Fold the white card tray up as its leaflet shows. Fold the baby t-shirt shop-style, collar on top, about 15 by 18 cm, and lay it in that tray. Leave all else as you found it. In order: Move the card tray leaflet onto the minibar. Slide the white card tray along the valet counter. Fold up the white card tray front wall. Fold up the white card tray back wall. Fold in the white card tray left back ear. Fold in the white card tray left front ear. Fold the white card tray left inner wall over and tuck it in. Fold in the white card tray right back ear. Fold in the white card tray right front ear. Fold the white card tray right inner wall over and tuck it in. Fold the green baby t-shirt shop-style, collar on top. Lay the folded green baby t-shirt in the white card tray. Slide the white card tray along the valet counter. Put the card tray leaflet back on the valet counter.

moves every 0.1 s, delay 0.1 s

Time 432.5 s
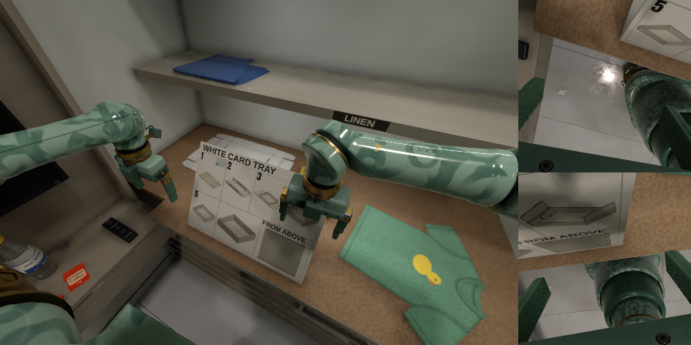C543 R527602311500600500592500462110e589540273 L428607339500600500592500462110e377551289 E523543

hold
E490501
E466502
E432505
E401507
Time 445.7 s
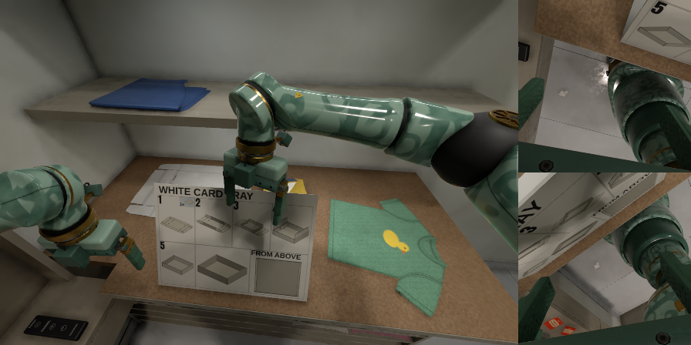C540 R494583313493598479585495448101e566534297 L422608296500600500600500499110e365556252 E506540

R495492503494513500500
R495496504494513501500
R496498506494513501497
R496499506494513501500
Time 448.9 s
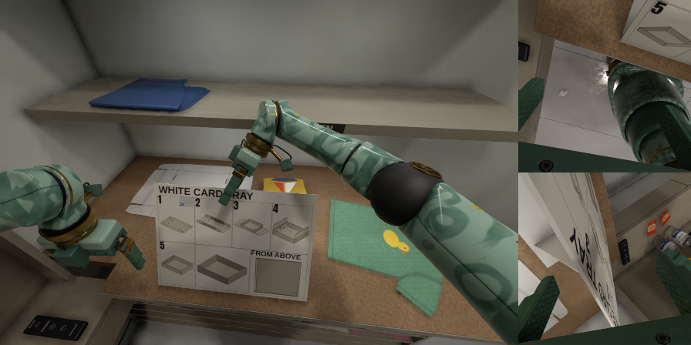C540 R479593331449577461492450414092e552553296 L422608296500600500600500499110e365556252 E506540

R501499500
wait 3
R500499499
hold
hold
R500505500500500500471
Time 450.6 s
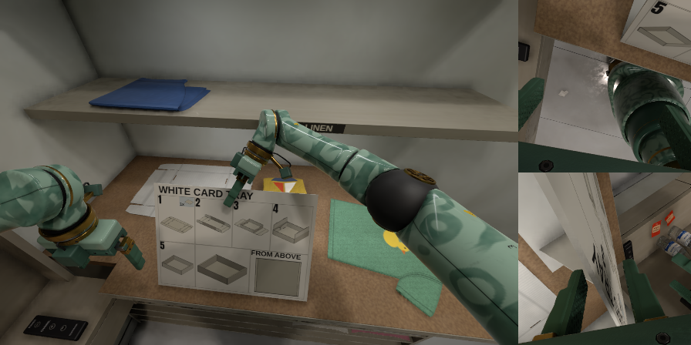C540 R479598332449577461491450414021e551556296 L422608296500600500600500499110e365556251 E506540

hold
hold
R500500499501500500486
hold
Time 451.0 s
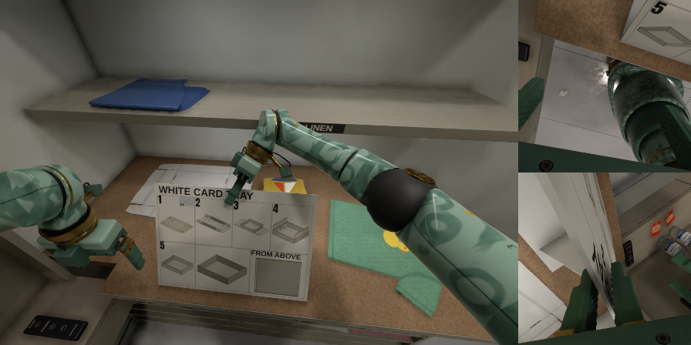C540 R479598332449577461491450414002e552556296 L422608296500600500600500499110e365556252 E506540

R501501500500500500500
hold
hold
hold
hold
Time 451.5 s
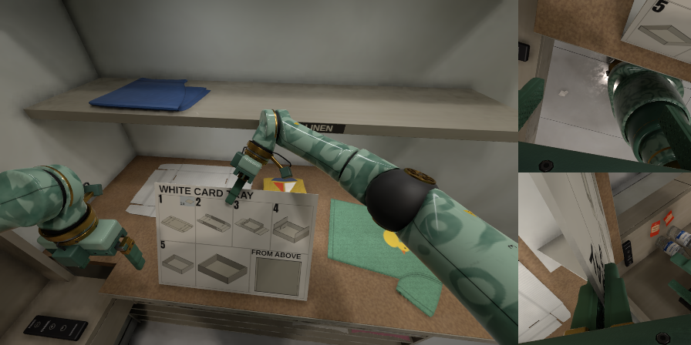C540 R479598332449576461492450414003e552556296 L422608296500600500600500499110e365556251 E506540

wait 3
R500500500
R500499499
R500497499
R500496499
R500495499
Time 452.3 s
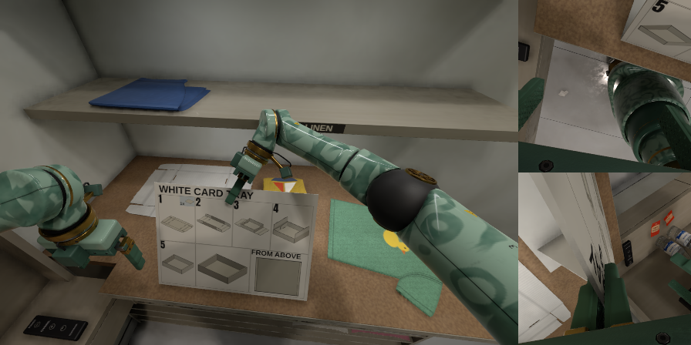C540 R479598332449577461491451413003e552556296 L422608296500600500600500499110e365556251 E506540

R500495498
R500494498
R500495498
R500495499
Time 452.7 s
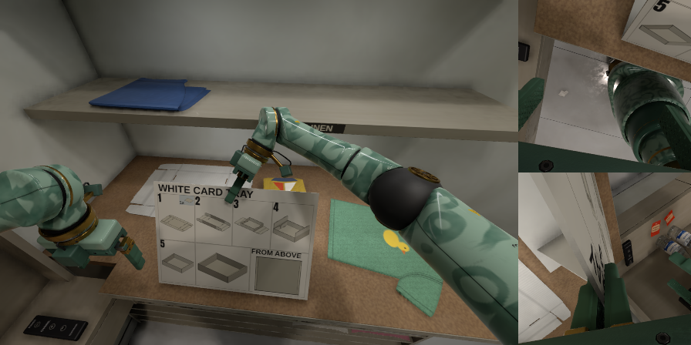C540 R479596332449577462491451413003e553555296 L422608296500600500600500499110e365556251 E506540

R500496499
hold
hold
R501499499
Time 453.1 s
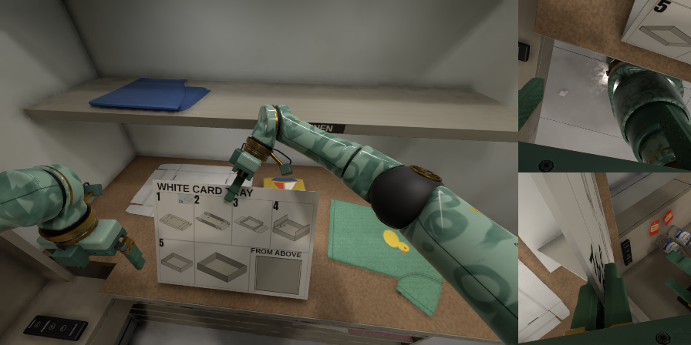C540 R479595331449577462491451413003e553555296 L422608296500600500600500499110e365556251 E506540

hold
hold
R501496498
R503493496
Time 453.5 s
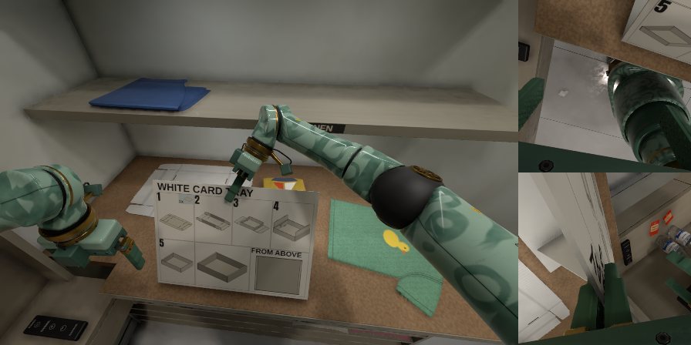C540 R479595331449577461491451413003e553555296 L422608296500600500600500499110e365556251 E506540

R506488493
R509484490
R514482489499501501500e524503499
R519482489499502501500
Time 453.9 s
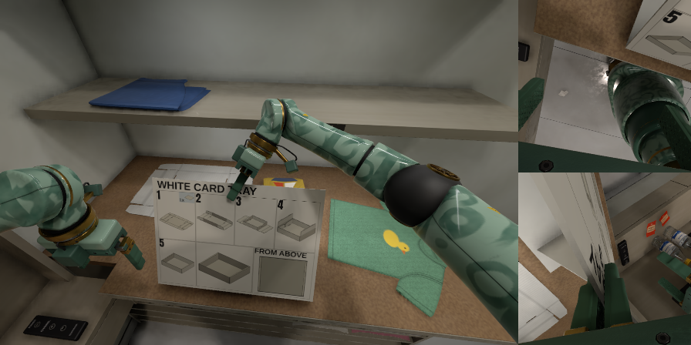C540 R483589328449577462491451413003e561555296 L422608296500600500600500499110e365556251 E506540

R522484490499503500500
R525485491499503500500
R526486492499504500500
R526487493499504500500
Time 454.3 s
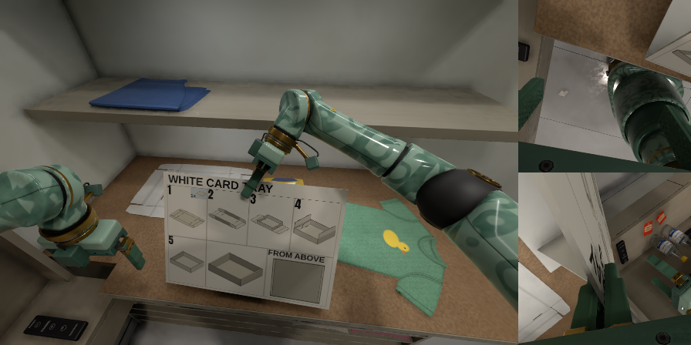C540 R493583324447577465486451414003e575555295 L422608296500600500600500499110e365556251 E506540

R527487493499503501500
R527487493499503501500
R527487493499504500500
R527487493500504500500
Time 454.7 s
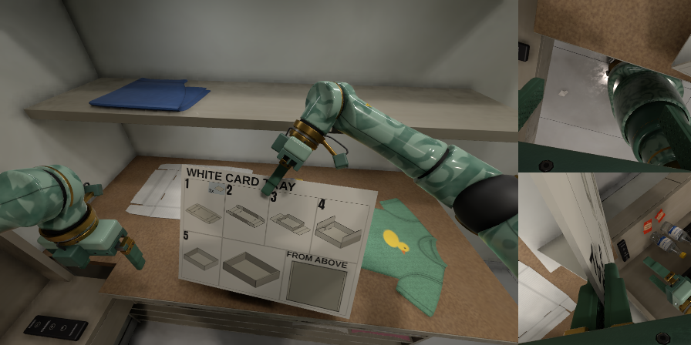C540 R505578322445577468481450415003e587555291 L422608296500600500600500499110e365556251 E506540

R527487493500504500500
R526487493499504500500
R527487493499504500500
R527487493499503500500
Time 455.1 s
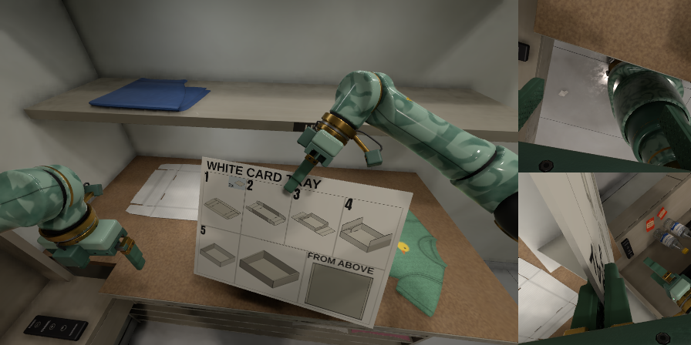C540 R516573319443577471476451417003e597554287 L422608296500600500600500499110e365556251 E506540

R527486493500503501500e521499487
R526487493500504501500e520500487
R524489494499504500500
R521490495499503500500
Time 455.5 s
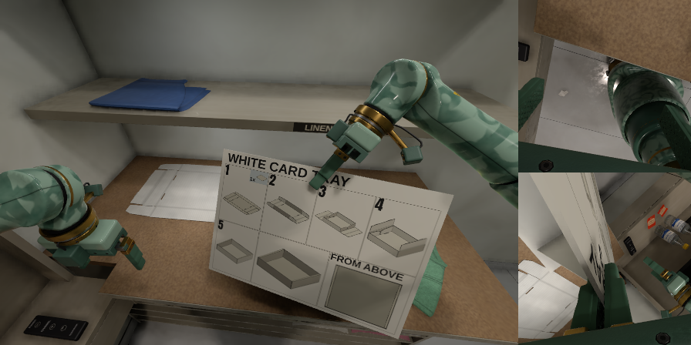C540 R527568317441577474471451418003e606553281 L422608296500600500600500499110e365556252 E506540

R514492496
R508495497500501500500
R504497499
hold
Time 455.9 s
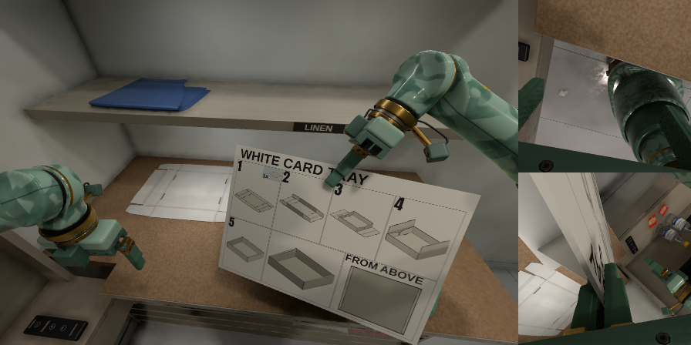C540 R532566316441577476470451418003e609551279 L422608296500600500600500499110e365556251 E506540

hold
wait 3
R499499499
hold
hold
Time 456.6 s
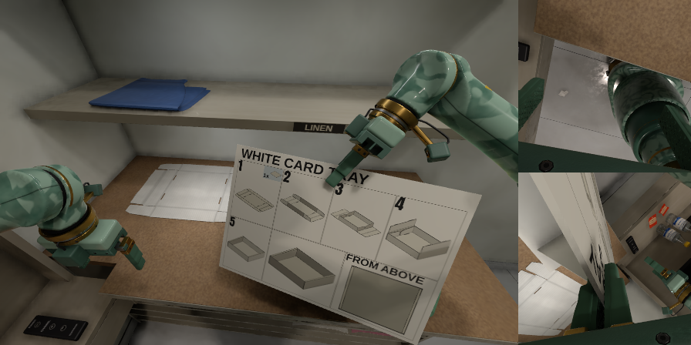C540 R532566316441577476470451418003e609551279 L422608296500600500600500499110e365556251 E506540

R500499499
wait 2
R500496499 L500497499
R500492499e501491498 L500493499e500490500
R500487499e501484497 L500488500e500484499
R501483499e500479496 L500484499e500482499
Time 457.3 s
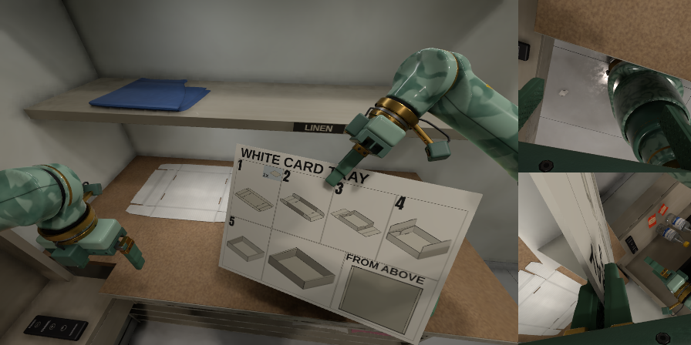C540 R532565316441577476470451418003e609550279 L422608296500600500600500499110e365554252 E506540

R501480498e500476496 L500481498e500481499
R500476499e500473497 L500477499e500479499
R500475500e499474497 L500475500e500479500
R500476500e498476497 L500476500e501480500
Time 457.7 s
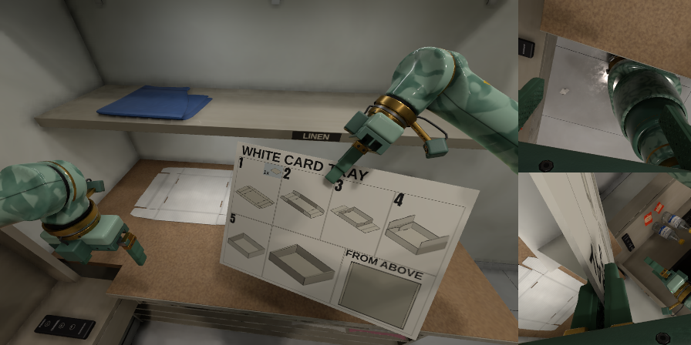C540 R532564318441577476470451419003e609546280 L422607298500600500600500499110e365553254 E506540

R500476499e499476497 L501478499e501480499
R500477499e499476497 L500479500e501479499
R500478499e499476497 L500479500e501479499
R500477500e499474497 L500477500e500478499
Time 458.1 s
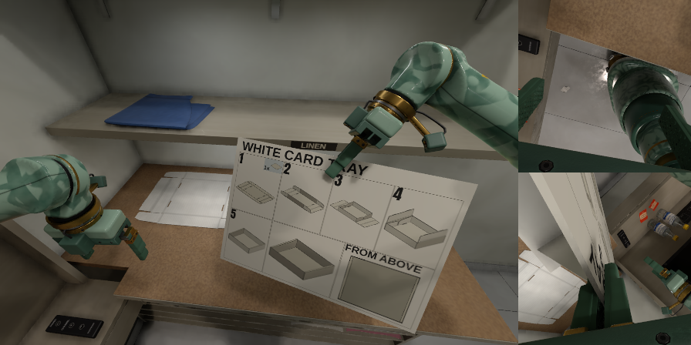C540 R532564320441577476470451418003e609545281 L422607301500600500600500499110e366554256 E506540

R500478500e499475497 L500478499e500478499
R500478500e499476498 L500478499e500479499
R500478499e499478498 L500479500e500480499
R500478499e499478498 L500479500e500480499
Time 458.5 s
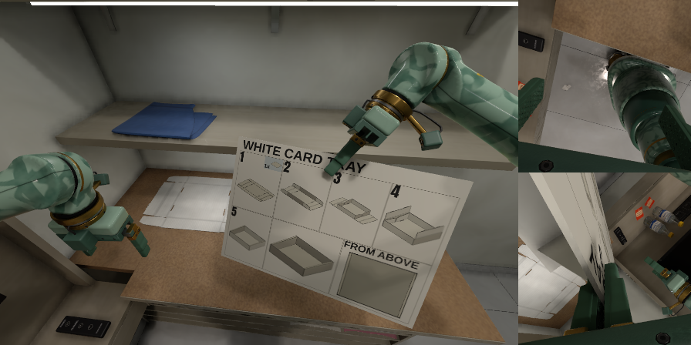C540 R532564322441577476470451418003e608544282 L423606302500600500600500499110e366554257 E506540

R500479499e500477498 L500479500e500479499
R500479499e500478498 L500480499e500479499
R501480500e500479498 L500481499e500480499
R500480500e499479498 L500481499e500481499
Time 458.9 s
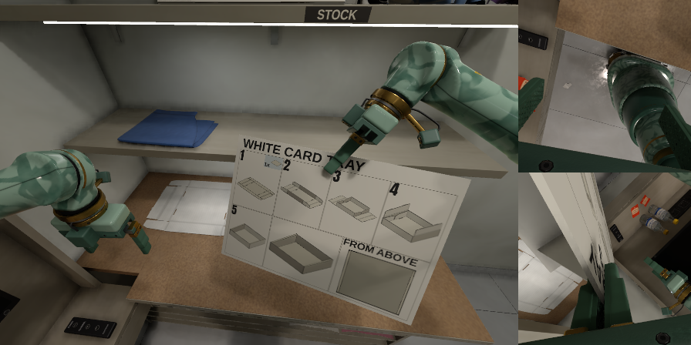C540 R532564323441577476470451418003e608543282 L423607304500600500600500499110e367554258 E506540

R500479500e500478498 L500479500e500480500
R500481499e500481499 L500481500e500481500
R500482499e500482499 L500483500e500482500
R500482499e500482499 L500483499e500483499
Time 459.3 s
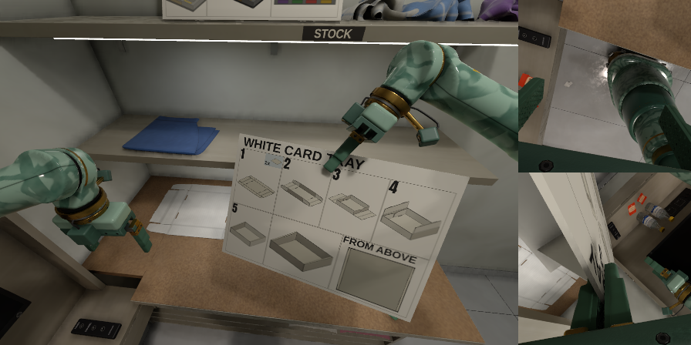C540 R533564324441577476470451418003e608543283 L423606305500600500600500499110e367554259 E506540

R500482500e500482499 L500482499e500483499
R500481500e500481499 L500482499e501482500
R500481499e500480499 L500482500e500481500
R500481499e500481499 L500482500e500481500
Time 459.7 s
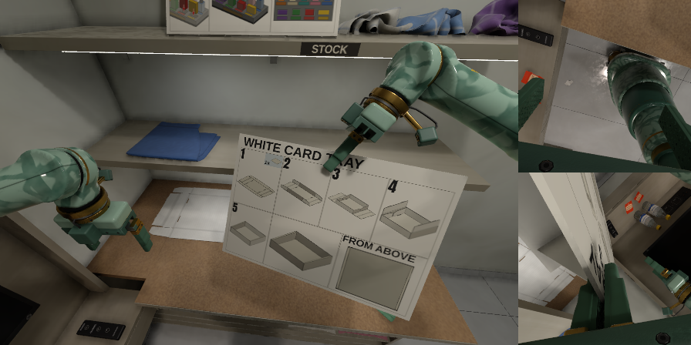C540 R532564325441577476470451418003e608542283 L423607305500600500600500499110e367554260 E506540

R501481499e500481499 L500482499e500481500
R500481500e500481499 L501482499e500482500
R500482500e500481499 L500482499e500482500
R500483499e500482499 L500483500e500482500
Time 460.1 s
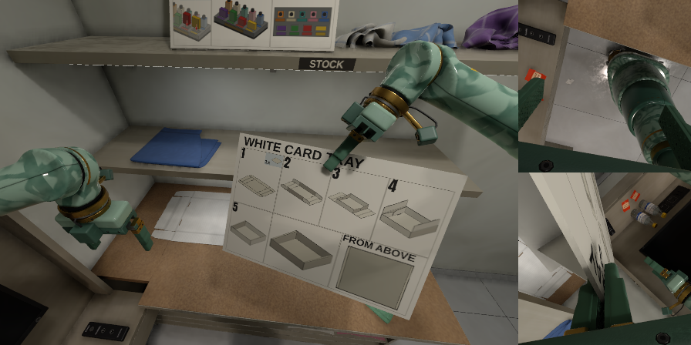C540 R533564325441577476470451418003e608542283 L423607306500600500600500499110e367553260 E506540

R501484499e501483499 L500485500e500482500
R500487499e501485499 L500489499e501483500
R500493499e501491499 L500493499e500489499
Re500496500
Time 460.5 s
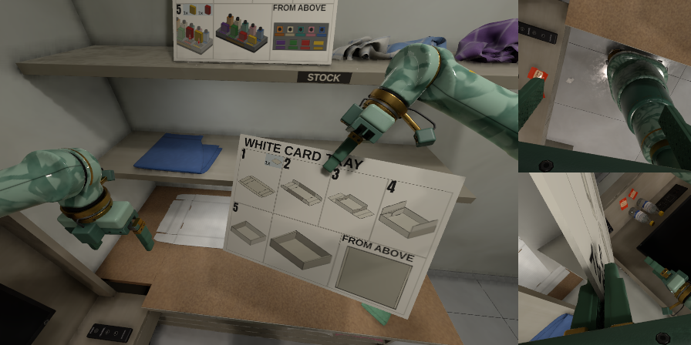C540 R533566326441577476470451418003e608543283 L423609306500600500600500499110e367554260 E506540

R500499500
hold
hold
hold
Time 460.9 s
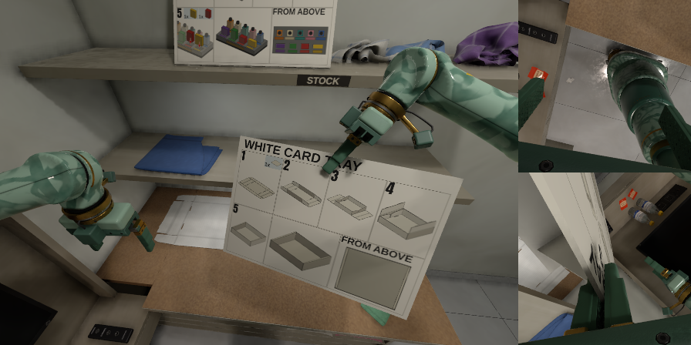C540 R533566326441577476470451418003e608543283 L423608306500600500600500499110e367555260 E506540

B499499500
B495496500
B489491499
B483485499
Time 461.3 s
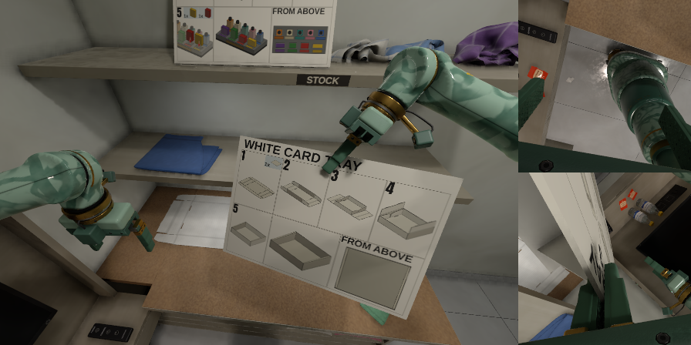C541 R533566325441577475469451419003e609543282 L423609306500600500600500499110e368554259 E506540

L502498496 B477480499
B472476498
B468472498
B466470498
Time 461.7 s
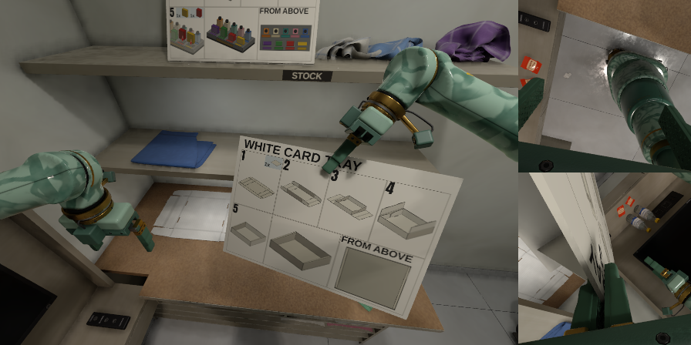C540 R533566326441577476470451418003e608543283 L423608306500600500600500499110e367554260 E506540

B464469498
B464469497
B465470498
B468472498
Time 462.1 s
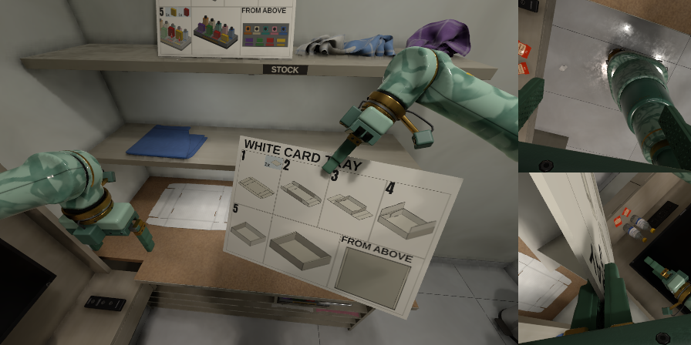C540 R533566326441577476470451418003e608543283 L423608306500600500600500499110e367555261 E506540

B471474498
B475478498
B480483499
B487489499
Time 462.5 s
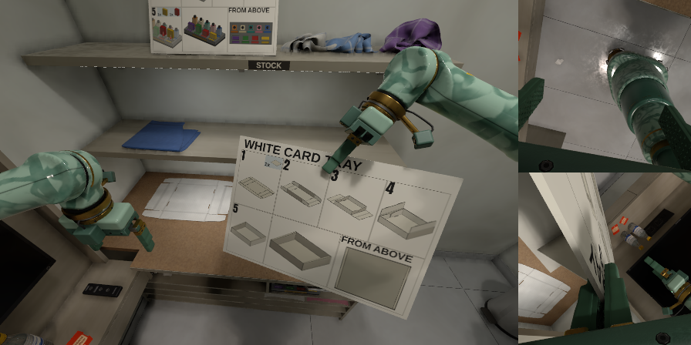C540 R532566326441577476470451418003e607543284 L423608306500600500600500499110e366555261 E506540

B493494500
B499496497
B504492489
B508485479
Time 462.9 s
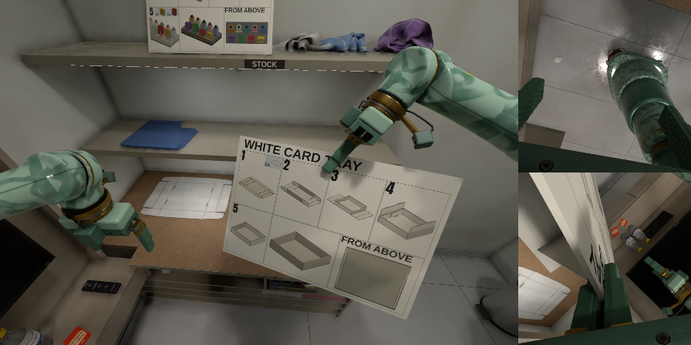C540 R533566326441577476469451418003e609543283 L423609306500600500600500499110e368554260 E506540

B510476468
B513468458
B515461449
B518456441
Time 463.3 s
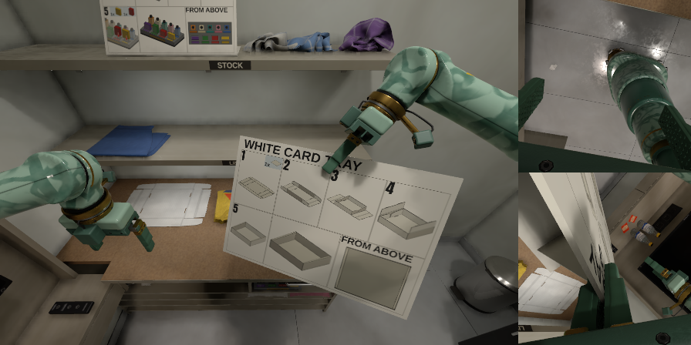C540 R533566326441577476469451418003e608543283 L423608306500600500600500499110e367554260 E506540

B519451434
B521446429
B522442425
B522439421
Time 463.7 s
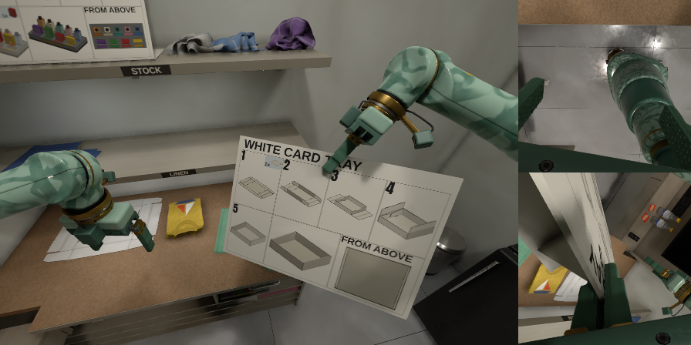C540 R533566326441577476469451418003e609543283 L423609306500600500600500499110e368554260 E506540

B522439419
B523439420
B523439421
B521442425
